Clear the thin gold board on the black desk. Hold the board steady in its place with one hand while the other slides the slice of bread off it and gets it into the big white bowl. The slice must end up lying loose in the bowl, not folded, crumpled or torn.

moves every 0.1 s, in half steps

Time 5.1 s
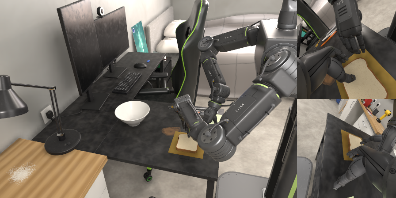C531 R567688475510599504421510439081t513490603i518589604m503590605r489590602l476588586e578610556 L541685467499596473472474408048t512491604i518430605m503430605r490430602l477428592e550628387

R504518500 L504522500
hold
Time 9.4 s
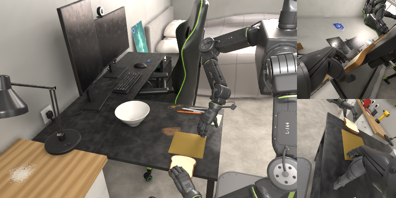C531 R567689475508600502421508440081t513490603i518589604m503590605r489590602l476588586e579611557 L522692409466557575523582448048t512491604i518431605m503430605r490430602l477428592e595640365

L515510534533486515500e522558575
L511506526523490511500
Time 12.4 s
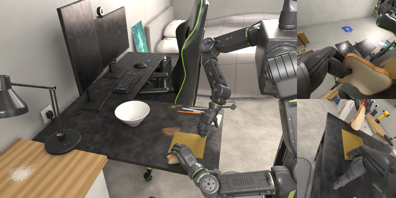C531 R567689475508600502421508440081t513490603i518589604m503590605r489590602l476588586e579611557 L521668423454549574524587457009t512473604i518451605m503451605r489456603l477454592e614646373

L442432597495492507500e459510512
L441428599495492507500
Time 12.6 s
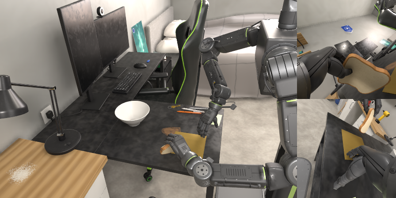C531 R567689475508600502421508440081t513490603i518589604m504590605r489590602l476588586e579611557 L515662432451549572523587456009t512473604i518451605m503451605r489456603l477454592e611647374

L440426601497492507500
L440430603497494507500
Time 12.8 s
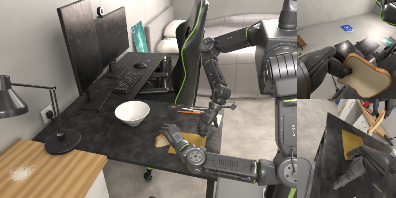C531 R567689475508600502421508440081t513490603i518589604m504590605r489590602l476588586e579611557 L509656441449549571522587456009t512473604i518451605m503451605r489456603l477454592e606648375

L439434605495494507500
L436442606494494509500e406498521
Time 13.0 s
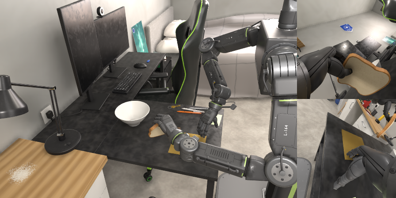C531 R567689475508600502421508440081t513490603i518589604m504590605r489590602l476588586e579611557 L503650450447549569521587455009t512473604i518451605m503451605r489456602l477454592e599648377

L436452606494492509500e402496530
L436468606496492509500e406498547
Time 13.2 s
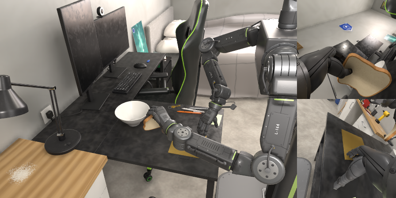C531 R567689475508600502421508440081t513490603i518589604m504590605r489590602l476588586e579611557 L497647459444549567520586454009t512473604i518451605m503451605r489456602l477454592e590648379

L436480606496492509500e412502564
L435492610494494509500e418504582
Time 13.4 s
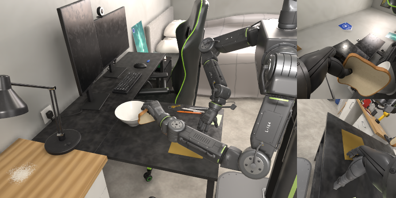C531 R567689475508600502421508440081t513490603i518589604m504590605r489590602l476588586e579611557 L491645468441548565519587454009t512473604i518451605m503451605r489456602l477454592e582648384

L434498612494494509500e425502597
L432502613494492509500
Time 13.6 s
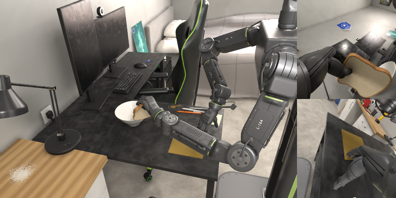C531 R567689475508600502421508440081t513490603i518589604m504590605r489590602l476588586e579611557 L485645478439547564517586453009t512473604i518451605m503451605r489456602l477454592e575649392

L432504613494492509500
Rm501501502 L434506612494492509500
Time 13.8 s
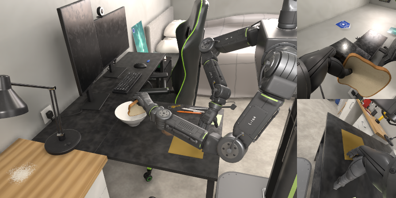C531 R567689475508600502421508440081t513490603i518589604m504590605r489590602l476588586e579611556 L478646488436546562516586452009t512473604i518451605m503451605r489456602l477454592e570649403

L438506607495494507500
L441504599495494507500
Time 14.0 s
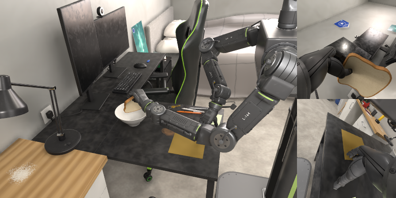C531 R567689475508600502421508440081t513490603i518589604m504590606r489590602l476588586e579611557 L472646497434546560515586451009t512473604i518451605m503451605r489456602l477454592e566648415

L450504588495494507500
Rm501500501 L467504560
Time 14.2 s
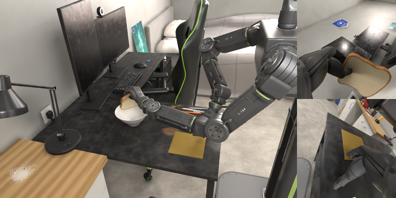C531 R567689475508600502421507440081t513490603i518589604m504590606r489590602l476588586e579611557 L468646504432545558514586450009t512473604i518451605m503451605r489456602l477454592e563645426

L486502531
hold
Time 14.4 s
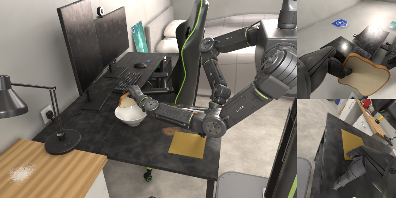C531 R567689475508600502421507439081t513490603i518589604m504590606r489590602l476588586e579611557 L467647507432545558514585450009t512473604i518451605m503451605r489456602l477454592e562643431

Rm500500501
Rm501500500
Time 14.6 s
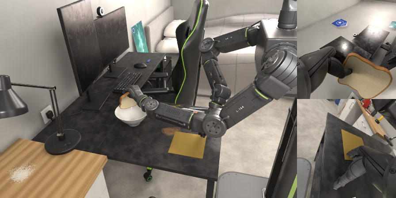C531 R567689475508600502421507439081t513490603i518589604m503590606r489590602l476588586e579611557 L467647507432545558514585450009t512473604i518451605m503451605r489456602l477454592e562643431

Rm501500500
hold
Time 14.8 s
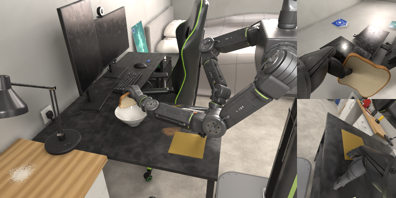C531 R567689475508600502421508439081t513490603i518589604m504590605r489590602l476588586e579611557 L466647507432545558514585450009t512473604i518451605m503451605r489456602l477454592e562643431

Rm500500501
L501500496
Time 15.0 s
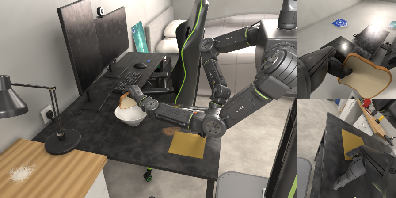C531 R567689475508600502421508439081t513490603i518589604m503590605r489590602l476588586e579611556 L466647507432545557514585450009t512473604i518451605m503451605r489456602l477454592e562643431

hold
hold
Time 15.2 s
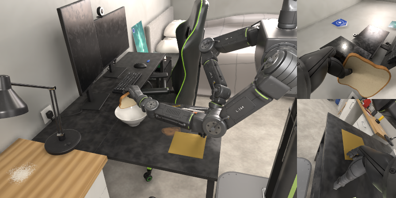C531 R567689475508600502421508439081t513490603i518589604m503590605r489590602l476588586e579611556 L467647507432545557514585450009t512473604i518451605m503451605r489456602l477454592e562643431

hold
Rm501499501
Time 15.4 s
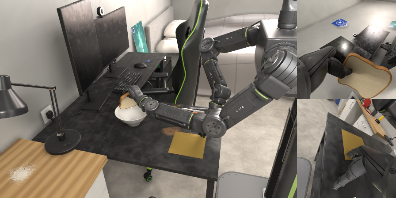C531 R567689475508600502421508439081t513490603i518589604m503590605r489590602l476588586e579611556 L467647507432545557514585450009t512473604i518451605m503451605r489456602l477454592e562643431

L500502500
Rm501499502 L496522505e494492515
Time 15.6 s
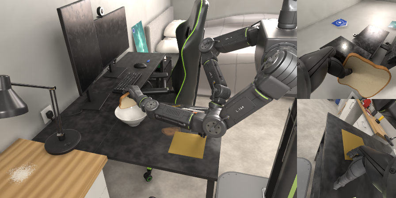C531 R567689475508600502421508439081t513490603i518589604m503590605r489590602l476588586e579611556 L466647507432545558514585450009t512473604i518451605m503451605r489456602l477454592e562643431

L492546510e489484528
L489562511e483478536
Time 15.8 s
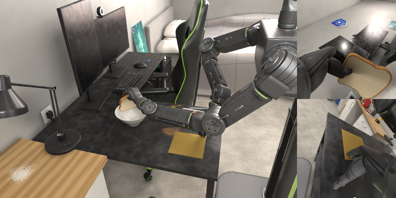C531 R567689475508600502421508439081t513490603i518589604m503590605r489590602l476588586e579611556 L465652508432545558514585450009t512473604i518451605m503451605r489456602l477454592e561642433

L492566510e480474533
L499556502497498497500e485484516
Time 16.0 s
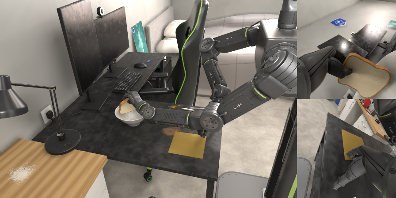C531 R567689475508600502421508439081t513490603i518589604m503590605r489590602l476588586e579611557 L465658509432545558514585450009t512473604i518451605m503451605r489456602l477454592e560640436

L507548492493498495500e496498494
L516540481488496491500e507516471
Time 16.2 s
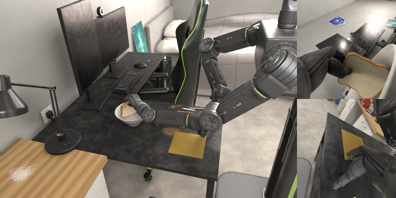C531 R567689475508600502421508439081t513490603i518589604m504590605r489590602l476588586e579611557 L465662508432547556516584448009t512472604i518451605m503451605r489456602l477454592e559639437

L521536474485496488500e513526456
L523528475484494485500e513526447
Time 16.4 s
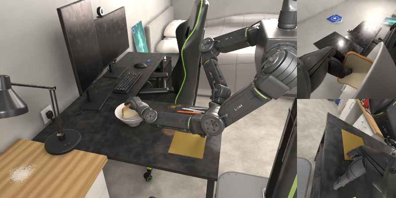C531 R567689475508600502421508439081t513490603i518589604m503590605r489590602l476588586e579611557 L467665506433553553520581444009t512472604i518451605m503451605r489456602l477454592e560641433

L523524475484494485500
L520520478484494485500
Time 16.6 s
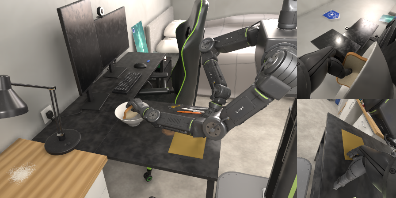C531 R567689475508600502421508439081t513490603i518589604m503590605r489590602l476588586e579611557 L469667503435558548525577441009t512472604i518451605m503451605r489456602l477454592e562644428

L519516480486496486500
Rm500498501 L515512484489496489500
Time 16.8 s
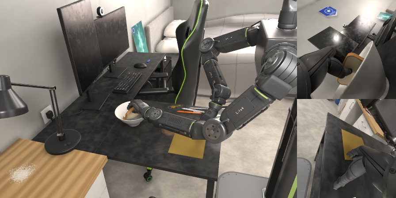C531 R567689475508600502421508439081t513490603i518589604m503590605r489590602l476588586e579611557 L471669502437563545529573438009t512472604i518451605m503451605r489456602l477454592e561644422

hold
L503502497498500499500
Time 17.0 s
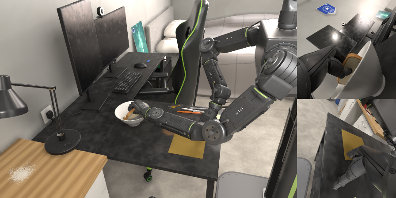C531 R567689475508600502421508439081t513490603i518589604m503590605r489590602l476588586e579611557 L471670501437565543531572437009t512472604i518451605m503451605r489456602l477454592e560643419

hold
Rm501499502 L502498501
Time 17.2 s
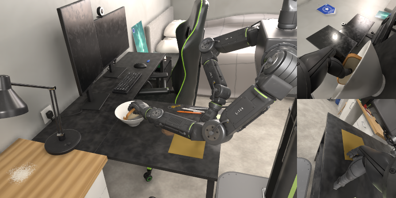C531 R567689475508600502421508439081t513490603i518589604m503590605r489590602l476588586e579611556 L471670501437565544530572437009t512472604i518451605m503451605r489456602l477454592e560644419

hold
hold
L503498497498500499500t500503501i500496501m500496501r500495500l499495501
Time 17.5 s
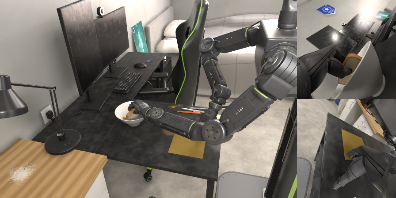C531 R567689475508600502421508439081t513490603i518589604m503590605r489590602l476588586e579611557 L471670501437565544530572437009t512472604i518451605m503451605r489456602l477454592e560644419

L504496495497500497500t500510501i500489501m500489501r500489500l498487501
L507496494497498497500t500514500i500484500m500486500r500480500l500482500
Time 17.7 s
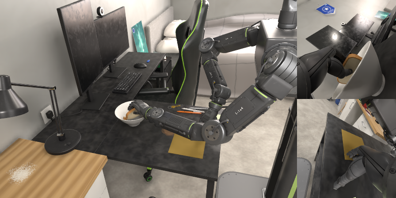C531 R567689475508600502421508439081t513490603i518589604m503590605r489590602l476588586e579611557 L472670501438565543531571437016t512475605i518447606m503447606r489452602l476449593e559643417

L506494490497498497500m500487500r500484500
L511492487r500489500l501492499
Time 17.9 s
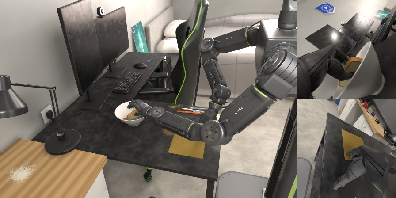C531 R567689475508600502421508439081t513490603i518589604m503590605r489590602l476588586e579611557 L472669500438566542532570436035t512485604i518437605m503438606r489439603l476438592e558642415

R504508501 L514486480m500497500l501495499
R502498501 L520480476
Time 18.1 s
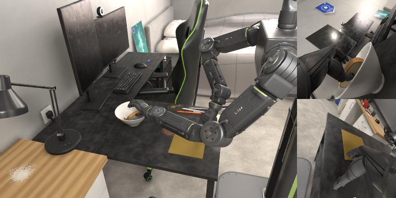C531 R567689475508600502421508439081t513490603i518589604m503590605r489590602l476588586e579611557 L473668499438567541532570436039t512487604i518435605m503435606r489435603l477435592e557641411

R501484503m501498501 L527470470
R497468507 L532460463
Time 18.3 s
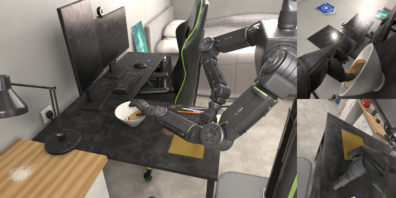C531 R567688475509600503421509439081t513490603i518589604m504589606r489590602l476588586e579611557 L475666496438567541533570436040t512487604i518435605m503435606r489435603l477433592e556640406

R495456517m500499499 L539448455
R492450542m499501499 L546436449
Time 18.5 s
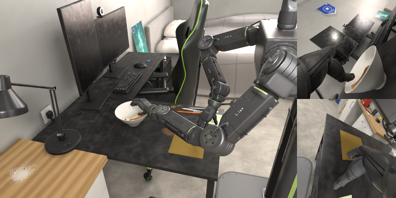C531 R567685476510599503421510440081t513490603i518589604m504588606r489590602l476588586e578607558 L478662493438567541533570436040t512487604i518435605m503435606r489435603l477433592e555637398

R489448565e521432556 L553428443
R488450579e531424564 L553426443e483434407
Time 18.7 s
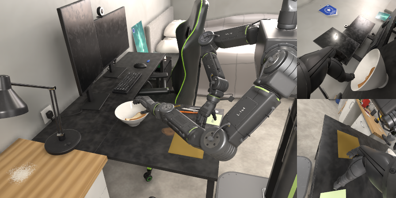C531 R565680481510599503421510439081t513490603i518589604m503589606r489590602l476588586e580602563 L483656488438567541533570436040t512487604i518435605m503435606r489435603l477433592e553633390

R491456578e535428559 L549432448e489438420
R494470553 L533452466e494458450
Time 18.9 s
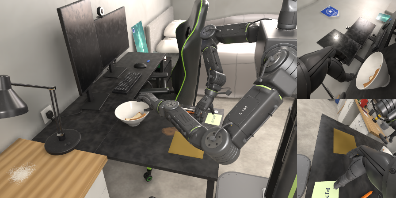C531 R564676488510599503421510439081t513490603i518589604m503589605r489590602l476588586e583596569 L487650483438567541532570436040t512487604i518435605m503435606r489435603l477433592e552627382

R498484527
hold
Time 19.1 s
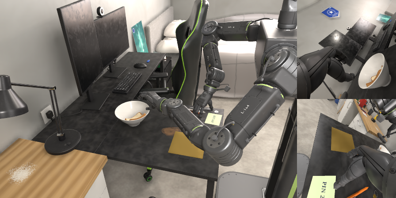C531 R564674492510599503421510439081t513490603i518589604m503589605r489590602l476588586e585593571 L489647481438567541533570436040t512487604i518435605m503435606r489435603l477433592e552625379

hold
hold
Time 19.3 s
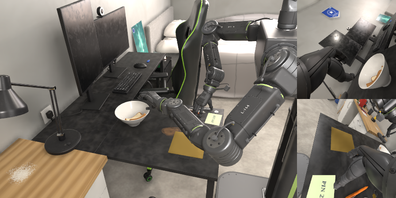C531 R564674492511599503421510439081t513490603i518589604m503589605r489590602l476588586e585592571 L489647481438567542532570436040t512487604i518435605m503435606r489435603l477433592e552624379

hold
hold
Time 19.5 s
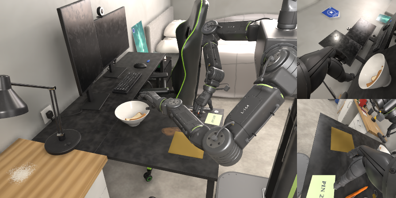C531 R564674492511599503421510439081t513490603i518589604m503589605r489590602l476588586e585592571 L489647481438567542532570436040t512487604i518435605m503435606r489435603l477433592e552624379

hold
L502498501
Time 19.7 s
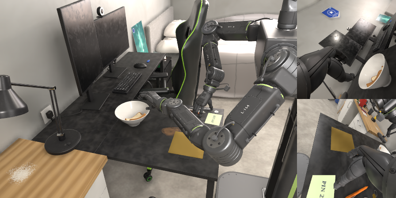C531 R564674492511599503421510439081t513490603i518589604m503589605r489590602l476588586e585592571 L489647481438567542532570436040t512487604i518435605m503435606r489435603l477433592e552624379

hold
hold
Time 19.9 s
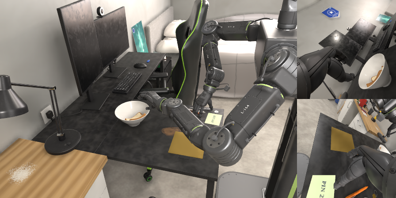C531 R564674492511599503421510439081t513490603i518589604m503589605r489590602l476588586e585592571 L489647481438567542532570436040t512487604i518435605m503435606r489435603l477433592e552624379

hold
hold
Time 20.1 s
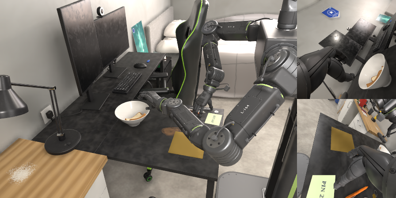C531 R564674492511599503421510439081t513490603i518589604m503589605r489590602l476588586e585592571 L489647481438567542532570436040t512487604i518435605m503435606r489435603l477433592e552624379

done
